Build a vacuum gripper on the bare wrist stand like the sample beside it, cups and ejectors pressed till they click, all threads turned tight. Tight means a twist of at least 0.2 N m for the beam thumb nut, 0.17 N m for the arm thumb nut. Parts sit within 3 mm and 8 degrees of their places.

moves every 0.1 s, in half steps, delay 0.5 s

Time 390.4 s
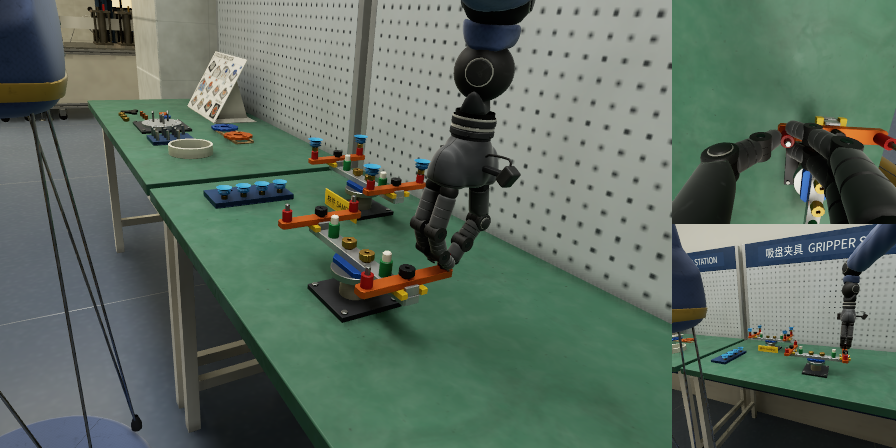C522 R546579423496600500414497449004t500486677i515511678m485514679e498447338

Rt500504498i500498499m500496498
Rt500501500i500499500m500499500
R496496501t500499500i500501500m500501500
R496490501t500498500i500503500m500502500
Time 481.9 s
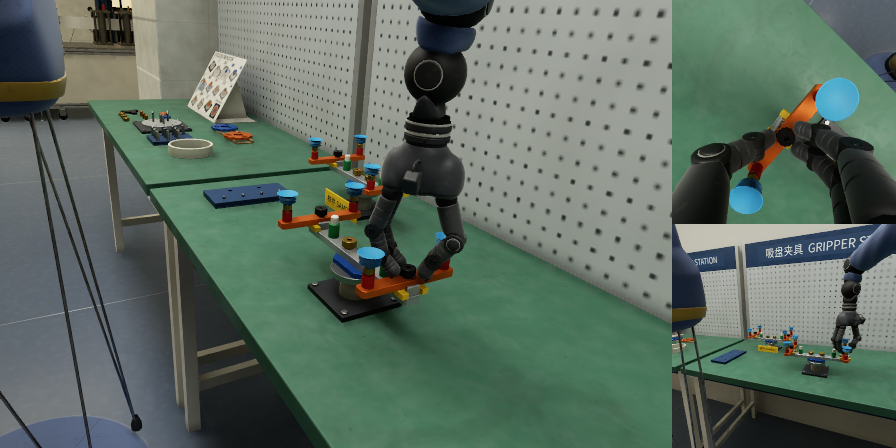C522 R531580413500600500408500539018t500479677i515520678m485519678e486456323

Rt500507497i500494498
hold
hold
R497496500500518500500t500515494i500488495m500489496
R497498500500534500500t500526488i500479491m500481492
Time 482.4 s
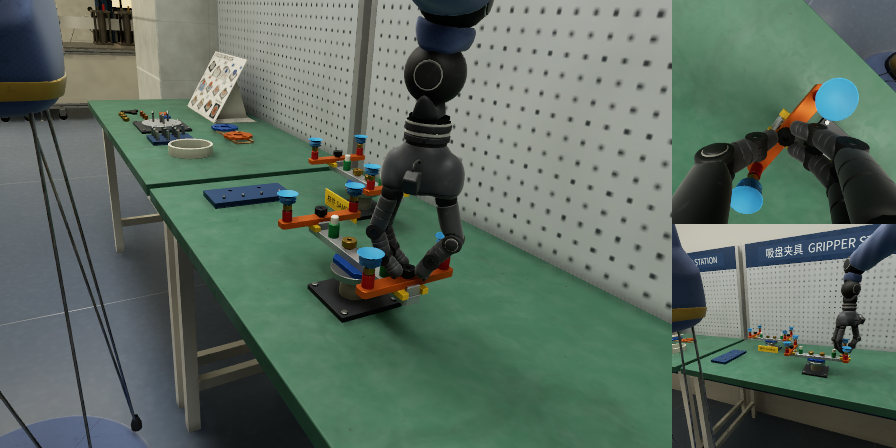C522 R531580413500600500408500540012t500481677i515517678m485516678e486456323

R497498500500540500500t500534481i500473487m500475488
R494496500500538500500t500535479i500471486m500475487
R494496500499524499500t500538475i500467483m500473485
R496496501499510499500t500539474i500466482m500472485
Rt500539475
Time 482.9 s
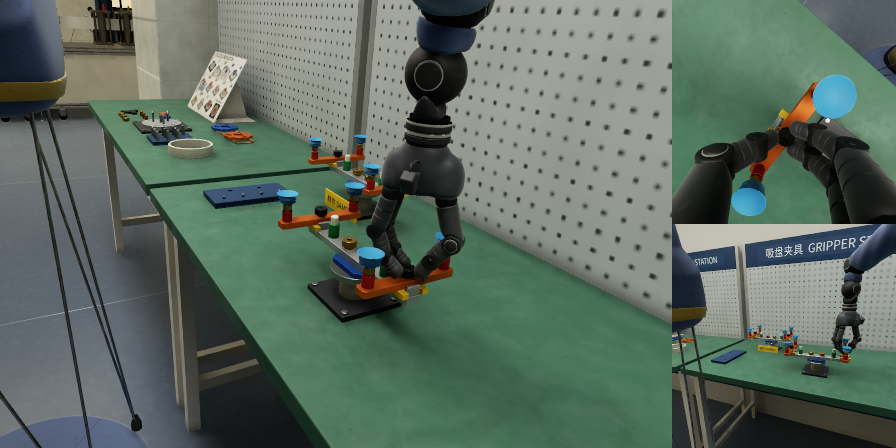C522 R531580413500600500412500548010t500482676i515516678m485514677e486456323

hold
R494496500500502500500
R494496500500518500500
R494496500501534499500
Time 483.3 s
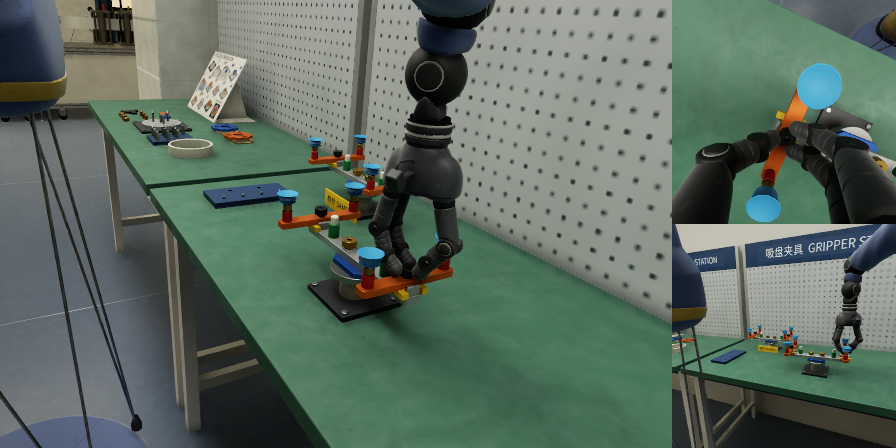C522 R531580413500600499424501565007t500484675i515516678m485512676e486457323

R494496500501540499500
R494496500499538499500
R496496501499526499500
hold
hold
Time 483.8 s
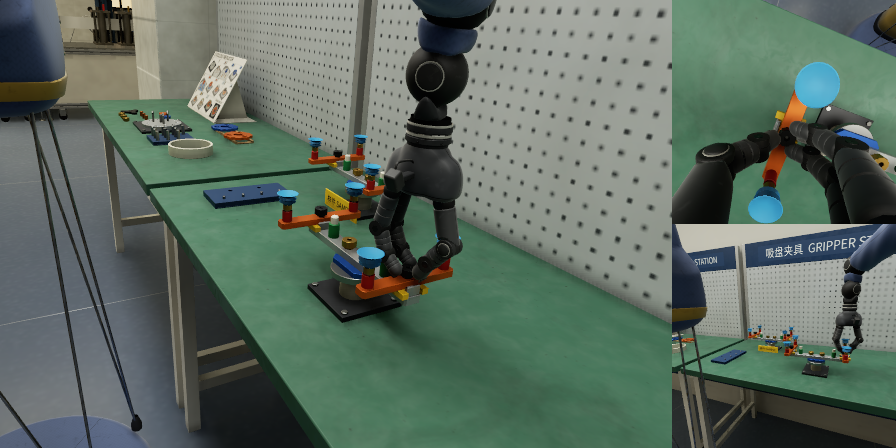C522 R531580413500600499428500570007t500484675i515516678m485512676e486457323

R496496501500518500500e501494499
R494496500500536500500
R494496500500542500500
R496496501499540499500
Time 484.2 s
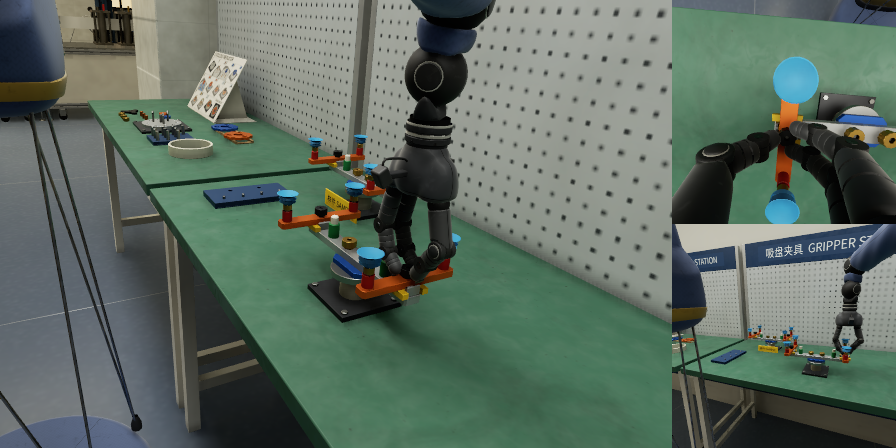C522 R531580413500600499448500585007t500484675i515516678m485512676e485458323

R496496501499526499500
hold
hold
Rt500530483i500473487m500479490
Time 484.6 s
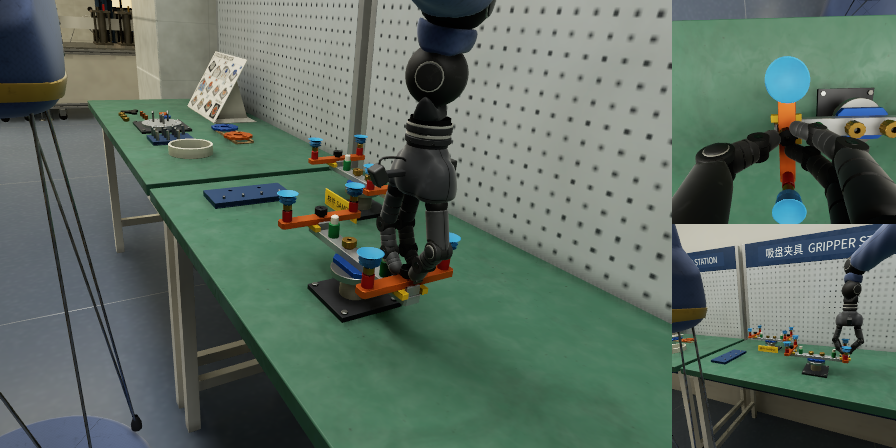C522 R531580413500600500460500592007t500484675i515516678m485512676e485457323

Rt500511495i500490496m500493497
R496494501t500499500i500501500m500501500
R496490501t500498500i500502500m500502500
R497474500t500498500i500503500m500503500
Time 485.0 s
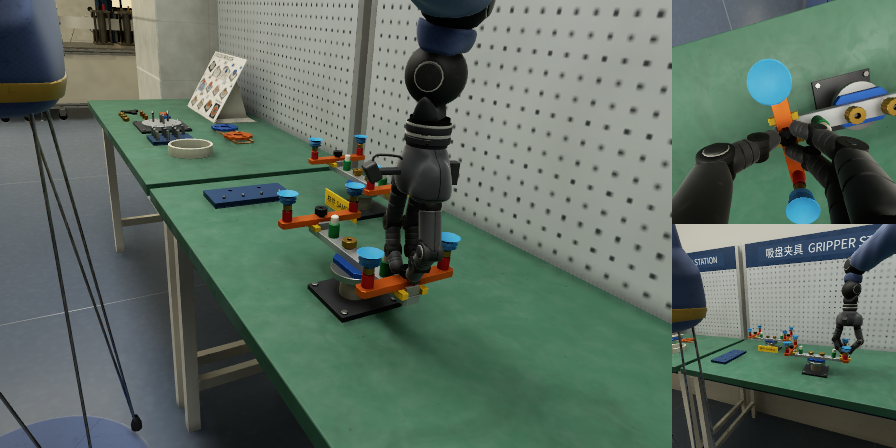C522 R531580412500600499477500597007t500484675i515516678m485512676e485457323

R497452500501502499500t500497500i500503500m500503500
R496432501t500496500i500504500m500506500
R496418501t500496501m500506501
R497406503m500505501e492476494
R497402503m500503501e493472496
R498422504t500499500e497468500
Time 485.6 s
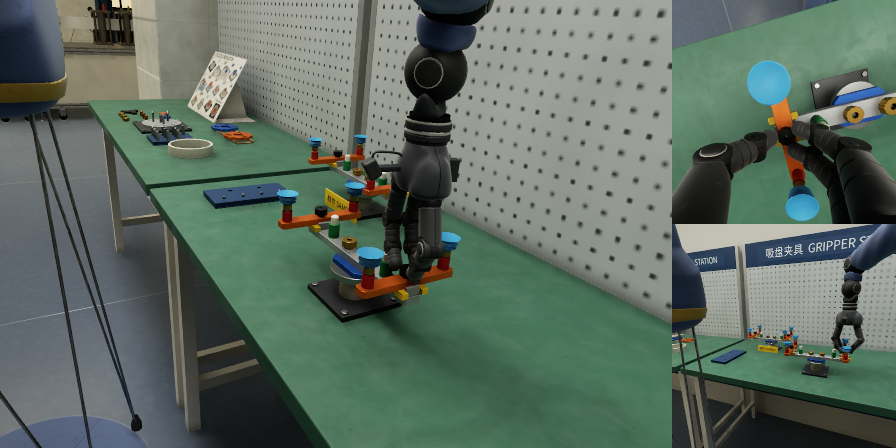C522 R531578412500600499477501597014t500481676i515519678m485515677e485457322

R499448501t500499500e500472503
R499458501m500501500e499466501
R496462501e497468500
R496458501e497464503
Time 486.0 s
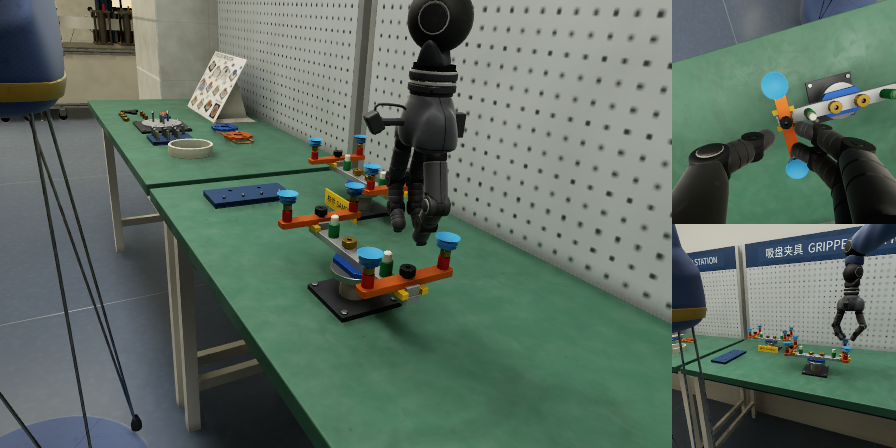C522 R530561412501600500478500598023t500477676i515523678m485521678e482453319

R496454501e496460501
R497458500e496470501
R499474501e499484501
hold
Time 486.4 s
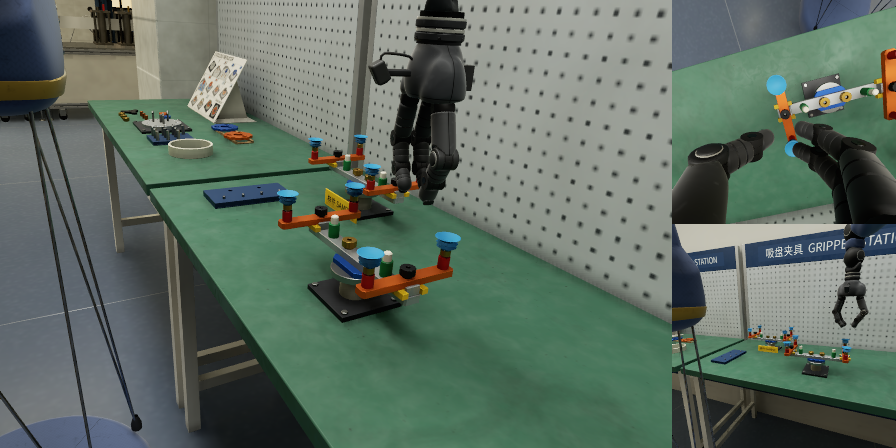C522 R531549413501600500478500598025t500476677i515523678m485523678e481447319

hold
hold
R496496501
hold
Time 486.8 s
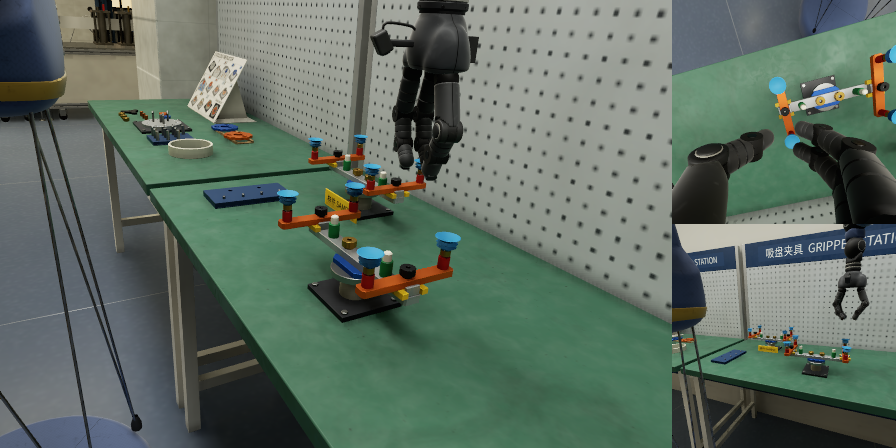C522 R530540413501600500478500598025t500475677i515523678m485523678e480439319

hold
hold
hold
hold
